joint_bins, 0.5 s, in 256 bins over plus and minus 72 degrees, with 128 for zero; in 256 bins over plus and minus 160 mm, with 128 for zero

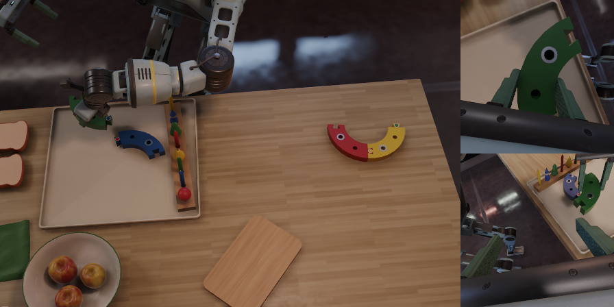R joints 86 48 -24 114 -62 89 -37, 441 -169 244, -11 82 -56, 99 15 2, 110. L joints 122 25 -82 80 -77 79 -43, 586 49 123, -5 -41 -91, -99 12 0, 51. Torso joints 306. Base. Camera 1291 867 1464, -48 -25 -84, -43 90 -2

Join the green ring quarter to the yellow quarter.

128 128 128 128 128 128 128 255 130 164 130 167 122 124 170 94 128 128 128 128
